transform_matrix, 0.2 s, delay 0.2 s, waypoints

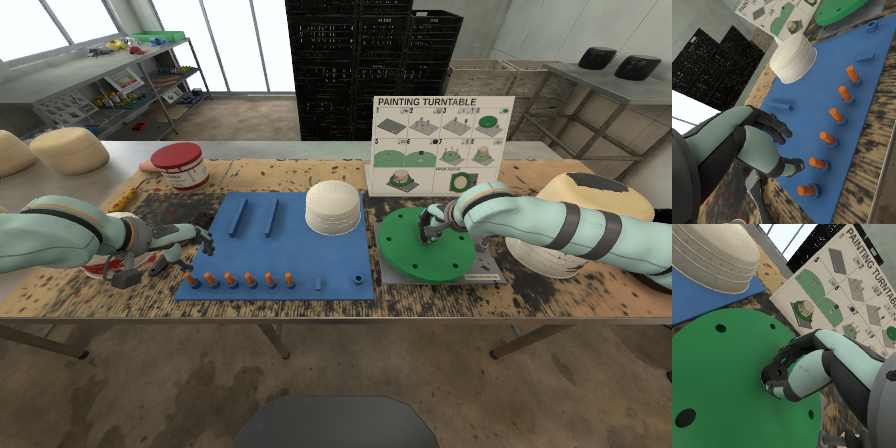R 501 -226 936, 0 0 -100, 100 3 0, 27, tips 13 20 104, 22 58 105, 6 61 105. L 402 284 974, -1 0 -100, -89 46 0, 32, tips 13 -17 105, 20 -61 105, 5 -61 105. Base. Head 0 40. Camera 146 2 1362, 67 0 -74, 0 -100 0
right matrix: -0.033 0.999 0.004 0.501 0.999 0.033 0.005 -0.226 0.005 0.004 -1.000 0.936; gripper: 0.027; thumb: 0.013 0.020 0.104; index: 0.022 0.058 0.105; middle: 0.006 0.061 0.105
left matrix: -0.461 -0.888 -0.005 0.402 -0.888 0.461 -0.003 0.284 0.005 0.003 -1.000 0.974; gripper: 0.032; thumb: 0.013 -0.017 0.105; index: 0.020 -0.061 0.105; middle: 0.005 -0.061 0.105
base: 0.000 0.000 0.000
head: 0.000 0.700

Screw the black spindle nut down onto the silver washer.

right matrix: -0.013 1.000 0.003 0.501 1.000 0.013 0.005 -0.227 0.005 0.003 -1.000 0.936; gripper: 0.029; thumb: 0.013 0.018 0.104; index: 0.020 0.057 0.105; middle: 0.006 0.062 0.105
left matrix: -0.453 -0.892 -0.006 0.401 -0.892 0.453 -0.004 0.282 0.006 0.004 -1.000 0.973; gripper: 0.026; thumb: 0.013 -0.019 0.105; index: 0.020 -0.059 0.105; middle: 0.005 -0.059 0.105
head: -0.002 0.700
